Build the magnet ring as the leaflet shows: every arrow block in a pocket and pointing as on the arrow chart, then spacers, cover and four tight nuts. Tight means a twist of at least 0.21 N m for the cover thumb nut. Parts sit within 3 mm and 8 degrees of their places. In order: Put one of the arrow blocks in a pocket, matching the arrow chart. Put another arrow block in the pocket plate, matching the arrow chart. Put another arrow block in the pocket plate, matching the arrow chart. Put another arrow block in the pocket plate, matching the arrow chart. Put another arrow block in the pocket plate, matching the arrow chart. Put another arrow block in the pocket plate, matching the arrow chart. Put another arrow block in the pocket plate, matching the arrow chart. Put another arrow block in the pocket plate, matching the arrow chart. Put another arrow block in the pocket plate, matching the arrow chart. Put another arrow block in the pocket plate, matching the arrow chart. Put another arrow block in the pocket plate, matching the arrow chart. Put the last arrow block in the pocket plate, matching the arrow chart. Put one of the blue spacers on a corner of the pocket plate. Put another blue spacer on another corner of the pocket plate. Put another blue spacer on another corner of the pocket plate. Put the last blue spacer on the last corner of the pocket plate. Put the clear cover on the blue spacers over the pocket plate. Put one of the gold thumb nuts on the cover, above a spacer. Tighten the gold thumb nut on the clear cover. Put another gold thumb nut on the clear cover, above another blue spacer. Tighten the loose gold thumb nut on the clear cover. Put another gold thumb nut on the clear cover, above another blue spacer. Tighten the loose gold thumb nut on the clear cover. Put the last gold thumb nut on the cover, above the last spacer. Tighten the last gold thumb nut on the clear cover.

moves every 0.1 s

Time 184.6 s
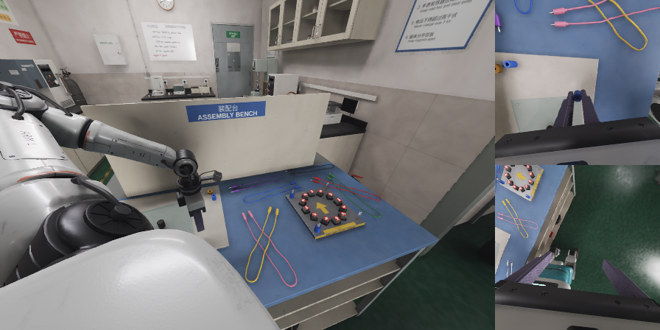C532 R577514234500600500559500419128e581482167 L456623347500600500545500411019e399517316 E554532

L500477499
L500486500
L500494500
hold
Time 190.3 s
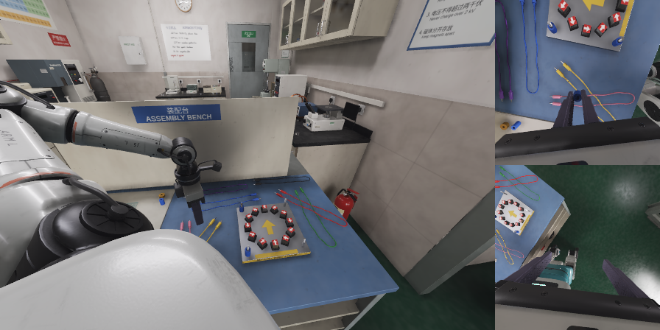C532 R577514234500600500559500419128e581482167 L458616346500600500547500412019e398515314 E554532

L534501496500489500500
L547501495500484500500
L557501494500481500500
L561501493500480500500
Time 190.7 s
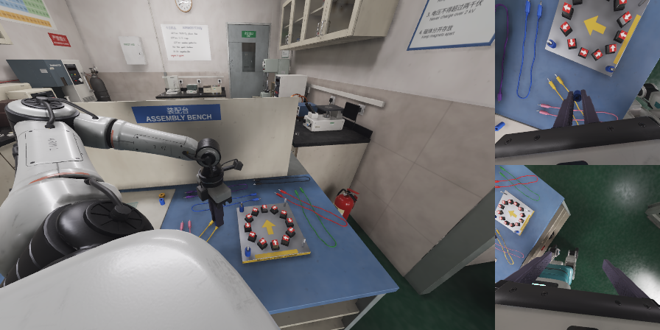C532 R577514234500600500559500419128e581482167 L477616344500600500565500424019e407527329 E554532

L562501493500479499500
L562501493500479499500
L562501493500479500500e560552527
L562501493501479500500
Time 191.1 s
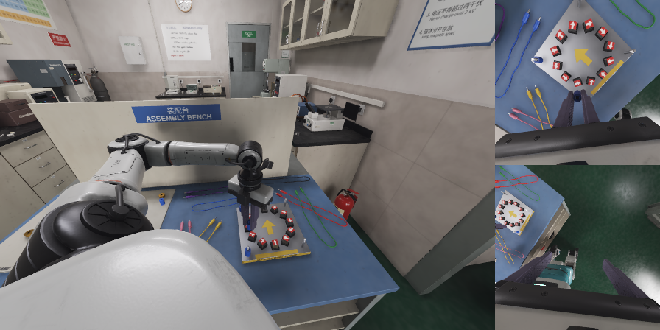C532 R577514234500600500559500419128e581481167 L504616341500600499586500449019e429552344 E554532

L563501493501479499500
L562501492500479499500
L561501492500480499500
L558502493501481500500
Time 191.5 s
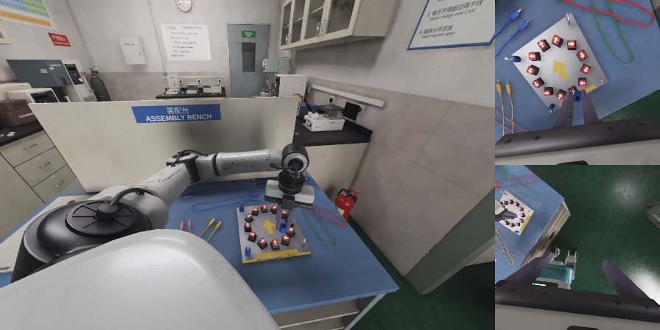C532 R577514234500600500559500419128e581481167 L531617338500600499598500478019e458564347 E554532

L547503494501484500500
L535505496501488499500e531496497
L520509498500493498500
L507511500
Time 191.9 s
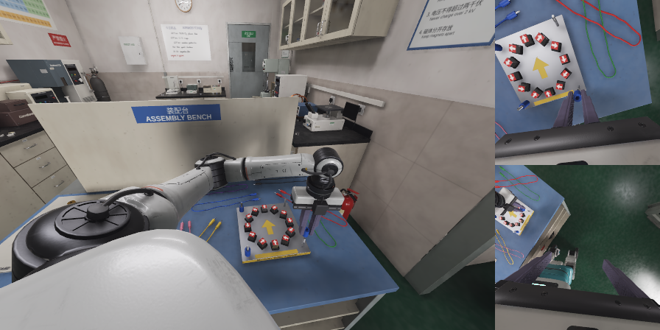C532 R577514234500600500559500419128e581481167 L547619336500600500600500497019e474565345 E554532

L501509500
hold
hold
hold
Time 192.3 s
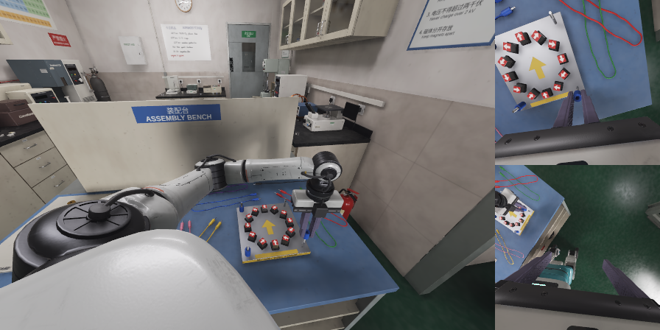C532 R577514234500600500559500419128e581481167 L548621336500600500600499497019e474566345 E554532

L499503500
L499507501501500501500
L500509501
L500510500
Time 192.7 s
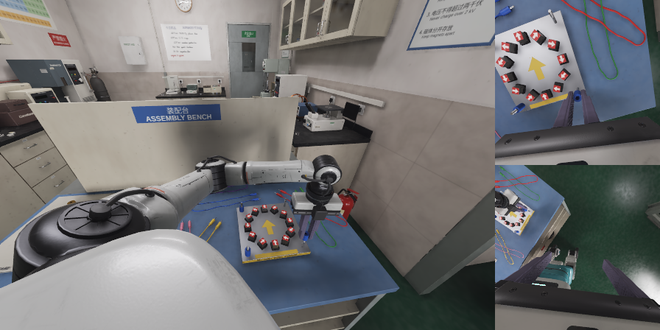C532 R577514234500600500559500419128e581482167 L548624336499600500600501497019e474567344 E554532

L500513500
L500517500
L500518500
L500517500
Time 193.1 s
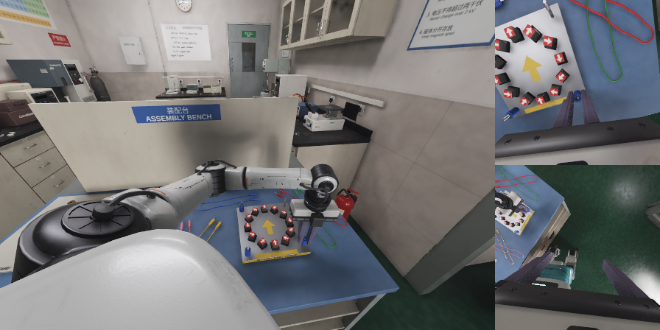C532 R577514234500600500559500419128e581482167 L548631336500600500600500497019e473569344 E554532

L500515500
L500511500
L500506500
hold
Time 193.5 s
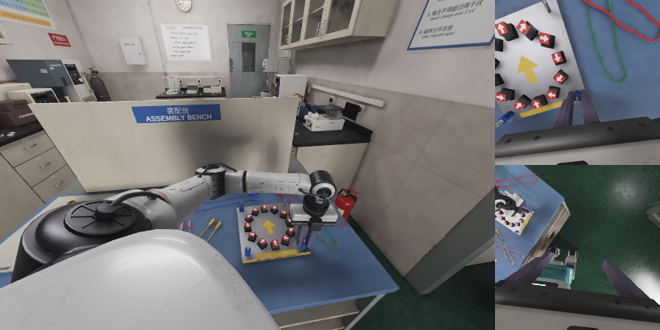C532 R577514234500600500559500419128e581482167 L548636336500600500600500497019e473571343 E554532

hold
hold
L500500500500500500515
L500500500500500500511
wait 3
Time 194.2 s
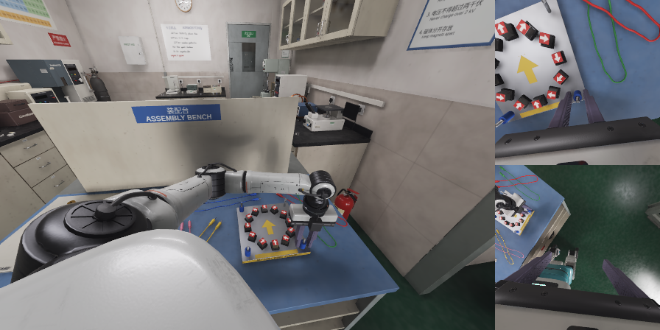C532 R577514234500600500559500419128e581482167 L548636336500600501600500497030e473571343 E554532

hold
L500496500
L500488500
L496477501500501500504
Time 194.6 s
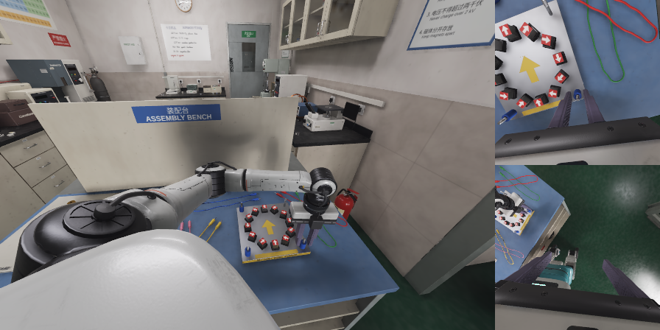C532 R577514234500600500559500419128e581482167 L547632336500600500600500497030e473570343 E554532

L489466503500503500500
L477466509500506500500
L461478515499509500500
L449490519499511500500
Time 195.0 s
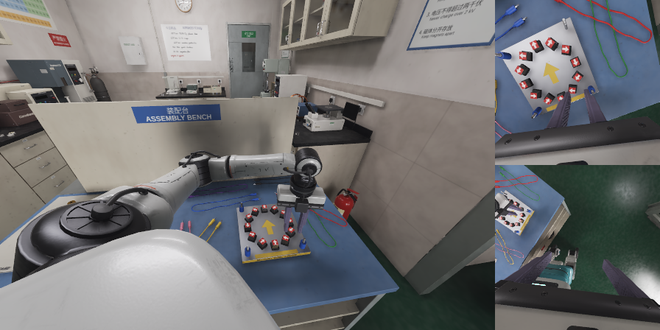C532 R577514234500600500559500419128e581482167 L534620341501600500599500486034e463564347 E554532

L444497520500513500500
L442500520500514501500
L442500521499514501500
L442501521499514501500
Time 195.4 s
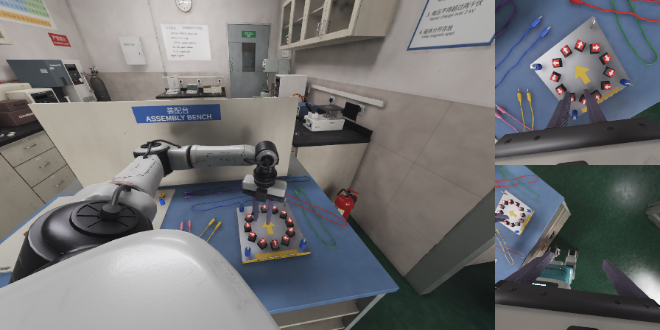C532 R577514234500600500559500419128e581482167 L509620351500600500594500466034e437555346 E554532

L442501521500513500500
L441500521500513500500
L441500521500514501500
L442500521500514501500
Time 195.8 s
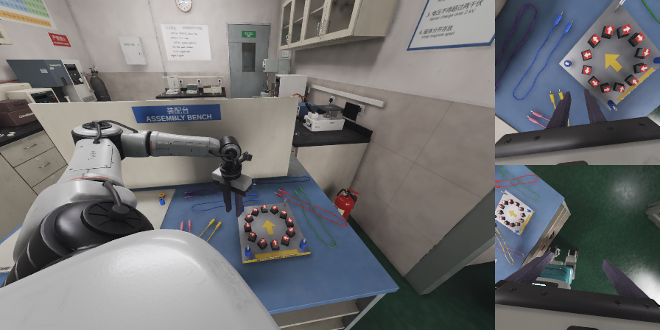C532 R577514234500600500559500419128e581482167 L483620360500600500585500447034e415539337 E554532

L442500522500514500500
L442500522500514500500e477472475
L442500521500514501500e481479477
L442500521500514501500e485482479
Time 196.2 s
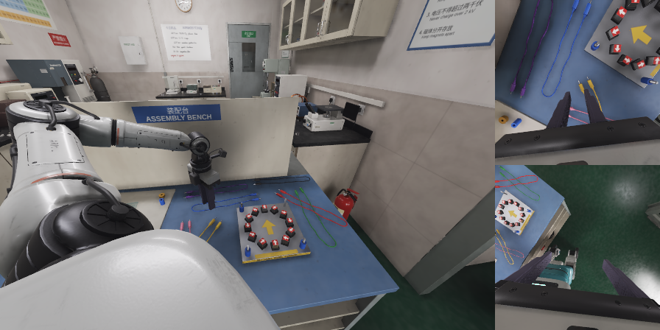C532 R577514234500600500559500419128e581482167 L457620369500600500572500430034e404525326 E554532

L441500521500514500500e488486482
L442500521500514500500e490491485
L442500522500514501500e493495489
L442500521500514501500e495500493
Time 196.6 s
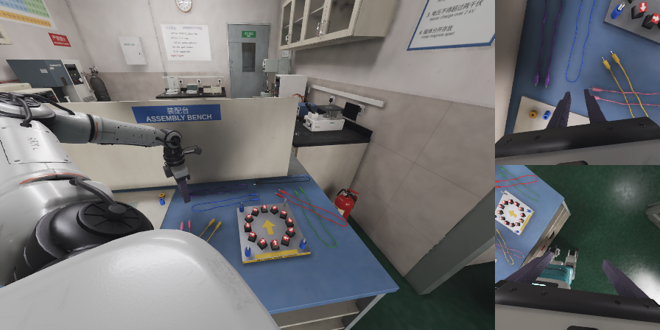C532 R577514234500600500559500419128e581481167 L431620379501600500556499417034e400521319 E554532

L442500521500514500500e496503496
L443501521500514500500e498506500
L444502520500514501500e500510504
L453509517501511501500e502512507
